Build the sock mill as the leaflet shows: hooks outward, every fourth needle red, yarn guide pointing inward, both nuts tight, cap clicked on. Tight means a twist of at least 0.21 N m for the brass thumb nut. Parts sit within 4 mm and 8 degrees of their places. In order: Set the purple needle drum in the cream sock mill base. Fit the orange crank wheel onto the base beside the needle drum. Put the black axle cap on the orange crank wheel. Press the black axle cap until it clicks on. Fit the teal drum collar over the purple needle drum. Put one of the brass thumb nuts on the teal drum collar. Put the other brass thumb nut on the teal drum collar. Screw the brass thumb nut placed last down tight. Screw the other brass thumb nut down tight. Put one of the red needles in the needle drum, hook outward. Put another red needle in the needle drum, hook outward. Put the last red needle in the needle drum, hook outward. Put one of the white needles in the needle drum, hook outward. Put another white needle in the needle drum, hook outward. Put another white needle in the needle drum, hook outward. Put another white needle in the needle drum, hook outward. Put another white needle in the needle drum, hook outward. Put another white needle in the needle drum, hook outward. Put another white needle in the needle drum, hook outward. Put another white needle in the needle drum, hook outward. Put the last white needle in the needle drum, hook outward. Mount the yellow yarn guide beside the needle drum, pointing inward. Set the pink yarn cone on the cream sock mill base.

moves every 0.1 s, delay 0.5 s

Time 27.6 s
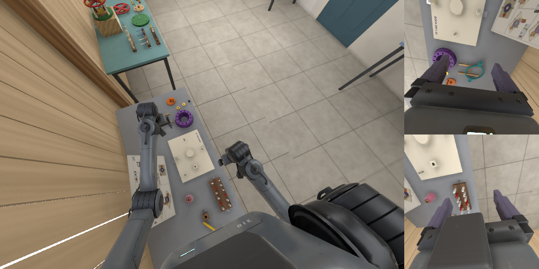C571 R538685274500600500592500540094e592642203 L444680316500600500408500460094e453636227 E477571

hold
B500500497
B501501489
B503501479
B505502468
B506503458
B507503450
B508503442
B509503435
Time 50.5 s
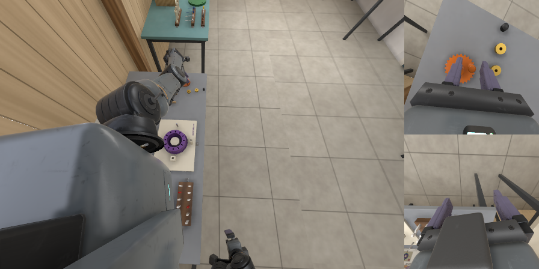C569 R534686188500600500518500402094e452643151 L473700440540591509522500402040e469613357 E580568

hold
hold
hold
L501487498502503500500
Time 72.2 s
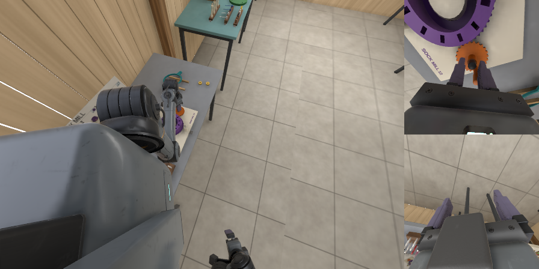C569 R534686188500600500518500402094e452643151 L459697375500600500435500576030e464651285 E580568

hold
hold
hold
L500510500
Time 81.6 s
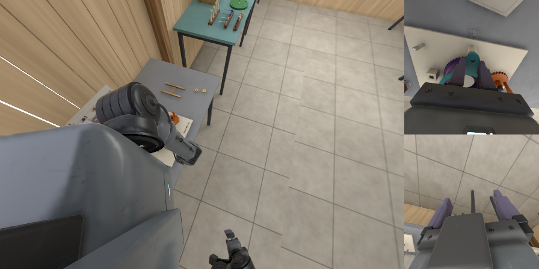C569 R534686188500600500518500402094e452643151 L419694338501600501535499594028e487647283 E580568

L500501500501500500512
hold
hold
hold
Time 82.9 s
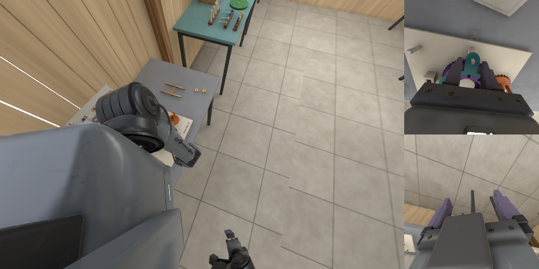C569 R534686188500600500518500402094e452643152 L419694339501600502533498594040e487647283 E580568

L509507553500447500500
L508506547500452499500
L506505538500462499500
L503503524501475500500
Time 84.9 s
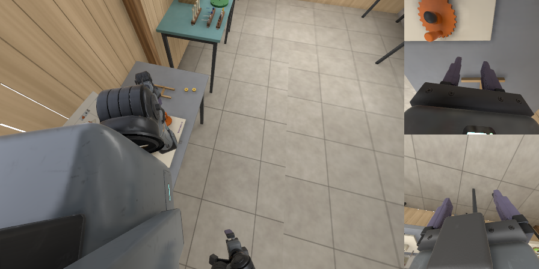C569 R534686188500600500518500402094e449643152 L425692381501600501410500543044e460650298 E580568

B497501479
hold
hold
L503502514 B500500500
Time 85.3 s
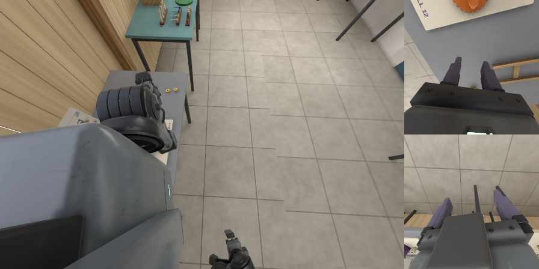C569 R534686188500600500518500402094e450643152 L425692381501600501410500543044e460650297 E580568

L506503531
L507504546
L509505553500498500500
L510507555500489500500
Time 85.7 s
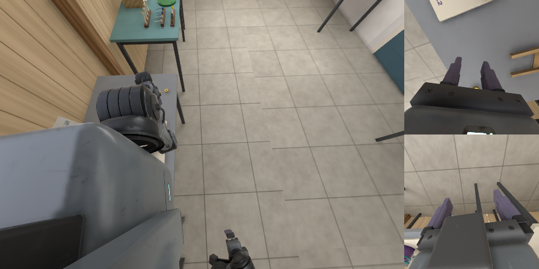C569 R534686188500600500518500402094e452643151 L425692381501600501410500543044e459650297 E580568

L509508552500478500500
L506508538500465500500
L504508524500455500500
L503509514500452500500
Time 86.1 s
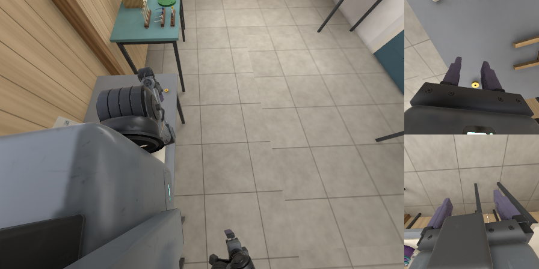C569 R534686188500600500518500402094e452643152 L427694396501600501409500542044e455647312 E580568

L503508512500452500500
L503508512500452500500
L502508512500454501500
L502512509500464501500
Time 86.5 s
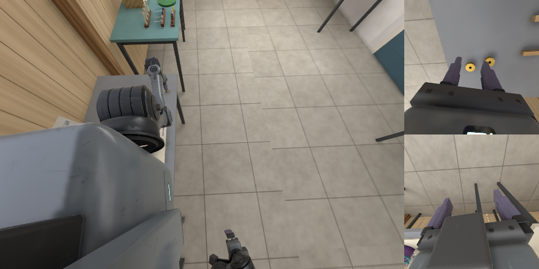C569 R534686188500600500518500402094e452643151 L431697415501600500400501502044e453639329 E580568

L501515506500476500500
L501510502500487500500
hold
hold
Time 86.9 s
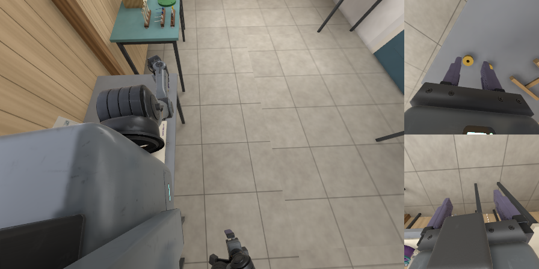C569 R534686188500600500518500402094e452643151 L432701421500600500425501434044e456634338 E580568

hold
hold
L498507501
L497513501
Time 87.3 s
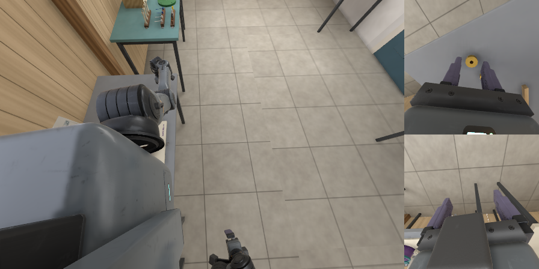C569 R534686188500600500518500402094e452643151 L432706423500600500450500414044e458631342 E580568

L498514501
L500513500
L501508500
hold
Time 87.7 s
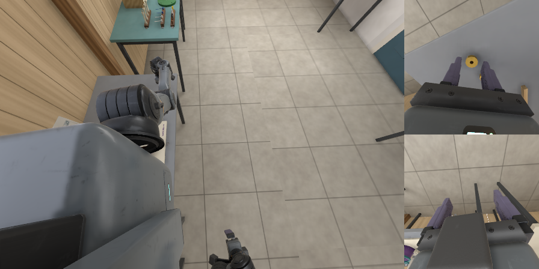C569 R534686188500600500518500402094e452643151 L432707423500600500449500414044e457630342 E580568

hold
L499500500500500500460
L500500500500500500460
L500500500500500500460
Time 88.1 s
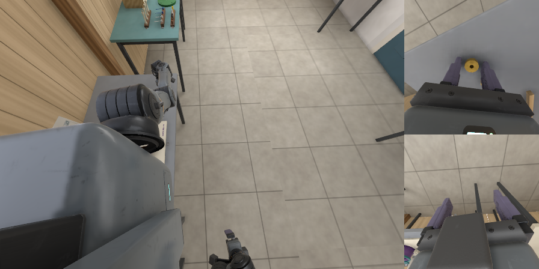C569 R534686188500600500518500402094e452643151 L432712423500600500449500414044e457629344 E580568

hold
hold
L500500500500500500470
hold
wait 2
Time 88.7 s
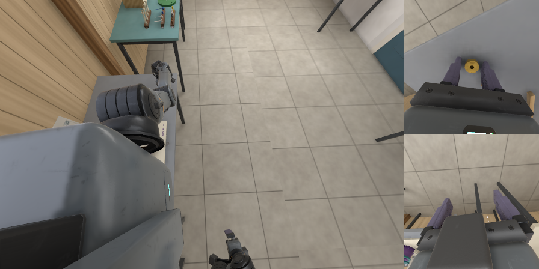C569 R534686188500600500518500402094e452643151 L432712424500600500449500414030e457629344 E580568

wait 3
L500486497
L503472491500499500500
L510471476500497500500
L518477461500495500500
L524487448499495500500
L527493442499494499500
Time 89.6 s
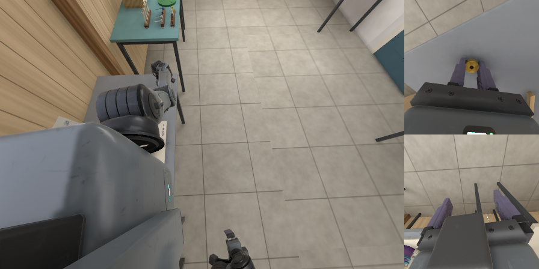C569 R534686188500600500518500402094e452643151 L431710423500600500449500414028e458630343 E580568

L527496440499493499500
L528497438499493500500
L528497438499493500500
L527497438499493499500
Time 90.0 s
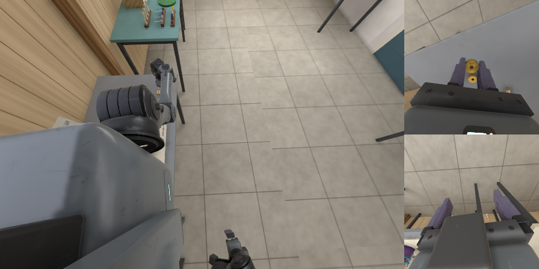C569 R534686188500600500518500402094e452643151 L439699408499600501455501411028e456642324 E580568

L527497438499493499500
L528496438499493500500
L527494439499493500500
L525490443500494499500
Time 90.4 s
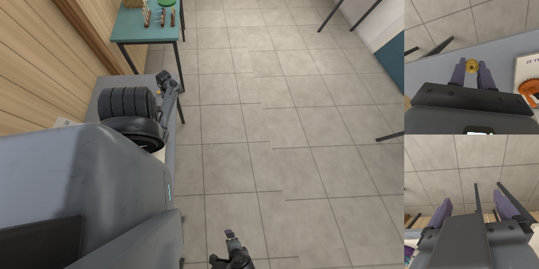C569 R534686188500600500518500402094e452643151 L451697381499600501464501407028e446648299 E580568

L519482457500495499500
L512478472499496500500e465484503
L506484488e478490508
L502494497e494497503
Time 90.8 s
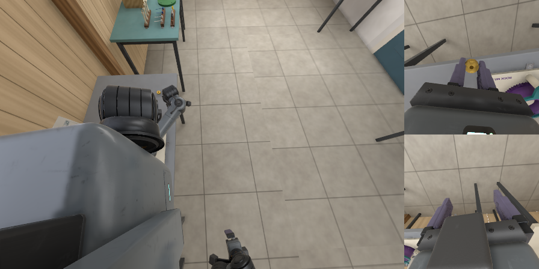C569 R534686188500600500518500402094e452643151 L463695354499600501474500404028e433645279 E580568

L501500499
hold
hold
hold
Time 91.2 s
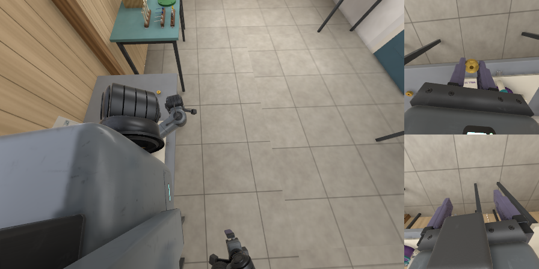C569 R534686188500600500518500402094e452643151 L469688341500600501479501402028e420639276 E580568

B500500504
B500500515
B500500531
B500500546
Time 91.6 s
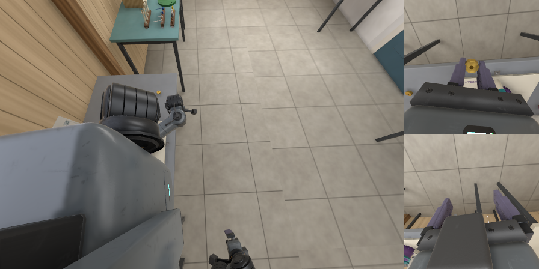C569 R534686188500600500518500402094e452643151 L469688341500600500479500402028e420639276 E580568

B500500557
B500500564
B500500567
B500500566
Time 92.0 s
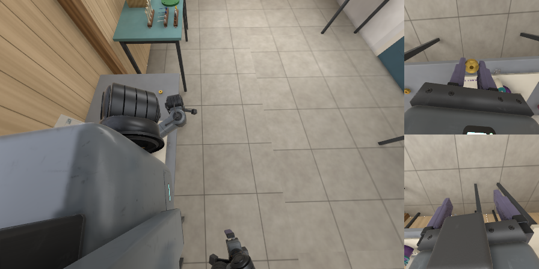C569 R534686188500600500518500402094e452643151 L469688341500600500479500402028e420639276 E580568

B500500560
B500500549
B500500536
B500500521
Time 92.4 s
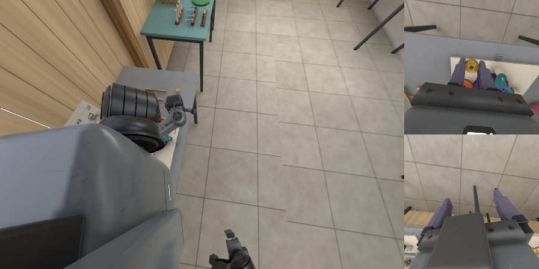C569 R534686188500600500518500402094e452643151 L469688341500600500479500402028e420639275 E580568

B498501507
B490506500
B478513499
B465520500
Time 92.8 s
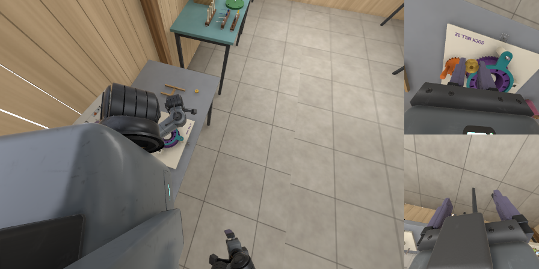C569 R534686188500600500518500402094e452643151 L469688341500600500479500402028e420639275 E580568

B457526501
B452529501
B452528501
B456526500
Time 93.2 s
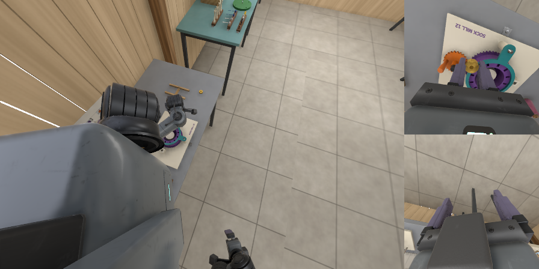C569 R535686188500600500518500402094e452643152 L470688340500600500479500402028e420639276 E580568

B463522500
B474516500
B486508500
hold
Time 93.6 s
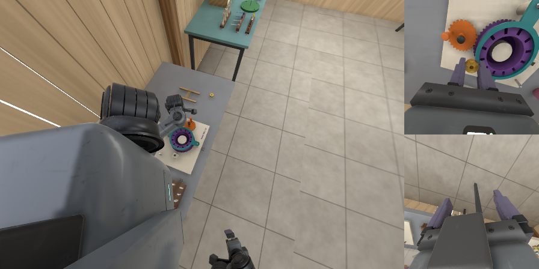C569 R534686188500600500518500402094e452643151 L469688341500600500479500402028e420639276 E580568

hold
hold
hold
hold
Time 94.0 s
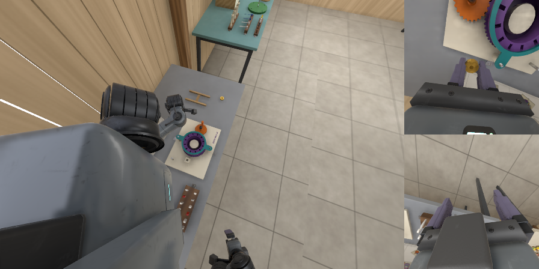C569 R533686188500600500518500402094e452643151 L469688341500600500479500402028e421639275 E580568

hold
hold
hold
L513500489500497500500
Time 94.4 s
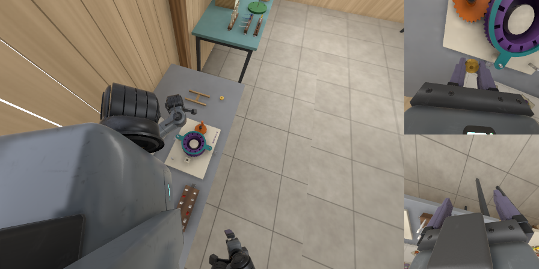C569 R534686188500600500518500402094e452643151 L469688341500600500479500402028e420639276 E580568

L527499477500494500500
L538499468500493500500
L546499462500491500500
L549498458500490499500
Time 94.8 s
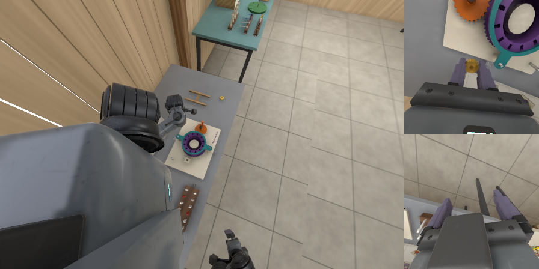C569 R534686188500600500518500402094e452643151 L469688341500600500479500402028e420639276 E580568

L550498457499490499500
L550498457499490499500
L548500460499490499500
L537505469499492499500
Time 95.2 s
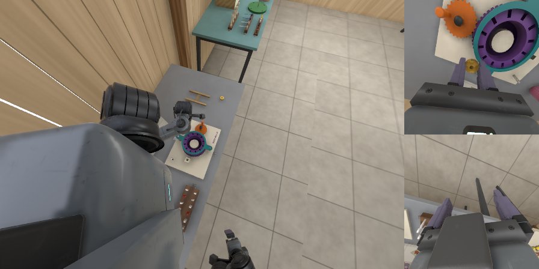C569 R534686188500600500518500402094e452643151 L485688328499600501490501400028e414636285 E580568

L525510478500494500500
L513508489500497500500
hold
L500500500
